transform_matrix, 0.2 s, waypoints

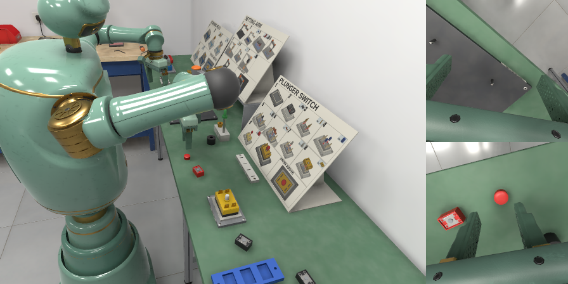R 367 -29 979, -1 -1 -100, 8 100 -1, 44. L 358 401 1027, 1 0 -100, -38 93 0, 110. Base. Camera 130 -827 1537, 32 77 -56, 93 -36 4
right matrix: -0.996 0.083 -0.014 0.367 0.083 0.997 -0.006 -0.029 0.013 -0.007 -1.000 0.979; gripper: 0.044
left matrix: -0.927 -0.375 0.011 0.358 -0.376 0.927 0.000 0.401 -0.010 -0.004 -1.000 1.027; gripper: 0.110
base: 0.000 0.000 0.000

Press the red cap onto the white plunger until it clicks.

right matrix: -0.997 0.081 -0.001 0.367 0.081 0.997 0.002 -0.024 0.001 0.002 -1.000 0.961
left matrix: -0.927 -0.375 0.011 0.358 -0.375 0.927 -0.001 0.401 -0.010 -0.005 -1.000 1.027
